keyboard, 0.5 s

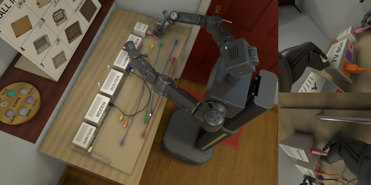R 135 1348 1096, -89 4 -45, 4 100 0, 6, tips 10 27 103, 13 55 105, 6 36 58, -8 35 50, -18 33 46. L -24 1301 934, -15 88 45, 27 47 -84, 1, tips 12 -30 103, 13 -51 106, 5 -36 62, -8 -34 56, -18 -33 50. Base. Camera 1397, 3 91 41, 100 -3 0

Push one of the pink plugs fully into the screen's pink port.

R> f3 s1 x6 thumb 2 7 1 index 1 -6 0 middle -1 -1 5 ring 0 -1 4 little 1 0 3 L> f1 z23 thumb -1 -1 0
